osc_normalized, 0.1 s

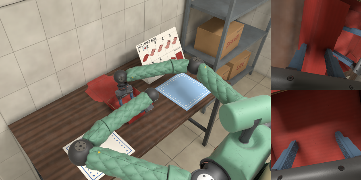R 799 6 17, -30 1 -96, 5 100 0, 81. L 677 12 68, 46 -3 -89, 89 -4 46, 40. Base. Camera -81 777 1214, 53 -51 -68, -70 -72 0

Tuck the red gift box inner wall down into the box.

[0.000, 0.000, 0.000, 0.000, 0.000, 0.000, -0.47, -0.004, -0.001, -0.010, 0.003, 0.092, 0.000, 0.46, 0.000, 0.000, 0.000]
